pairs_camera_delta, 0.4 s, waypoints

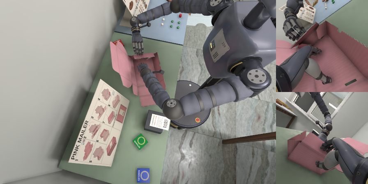R 19 -295 1085, 8 85 52, 13 51 -85, 47, tips 15 16 124, 21 78 125, 4 78 125, -12 79 121, -28 81 109. L 48 -135 1095, -3 36 93, 11 93 -35, 96, tips 16 11 122, 21 -104 125, 4 -106 125, -12 -107 122, -28 -104 102. Base. Camera 973, 1 -39 -92

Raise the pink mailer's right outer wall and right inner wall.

R: position x=-2 y=+1 z=+3 rotation rx=+0.1 ry=+0.1 rz=-0.1 grip=+1 thumb thumb_x=+0 thumb_y=+0 thumb_z=+0 index index_x=+0 index_y=-1 index_z=+0 middle middle_x=+0 middle_y=+0 middle_z=-1 ring ring_x=+0 ring_y=+0 ring_z=+0 little little_x=+0 little_y=+0 little_z=+0 | L: position x=+4 y=+13 z=+19 rotation rx=-1.5 ry=+1.1 rz=-0.6 grip=-10 thumb thumb_x=+2 thumb_y=-3 thumb_z=+1 index index_x=+0 index_y=-2 index_z=+0 middle middle_x=+0 middle_y=+4 middle_z=+2 | base forward=+0 left=+0 turn_left=+0.0
